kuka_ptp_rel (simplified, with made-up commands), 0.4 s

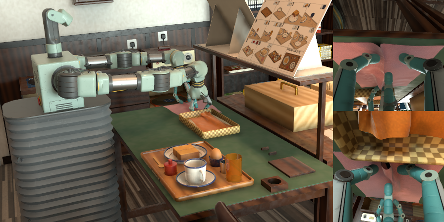R joints 85 8 -87 44 -108 83 43, 685 -20 23, 14 33 -93, -84 53 7, 41, tips 0 -30 146, 24 13 145, -24 14 145. L joints 85 16 -84 32 -105 94 17, 696 155 26, 7 -36 -93, 86 50 -13, 41, tips 0 31 146, 24 -13 146, -24 -14 145. Torso joints 241. Base. Camera -202 -2000 702, 32 90 -30, 93 -36 -6

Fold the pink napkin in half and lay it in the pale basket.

R: PTP_REL {A1 0.36, A2 -2.63, A3 -0.26, A4 -6.57, A5 1.82, A6 3.27, A7 -5.58}
R: GRIP(50.1)
L: PTP_REL {A1 0.32, A2 -4.39, A3 -0.41, A4 -10.88, A5 0.79, A6 3.60, A7 -4.07}
L: GRIP(49.7)
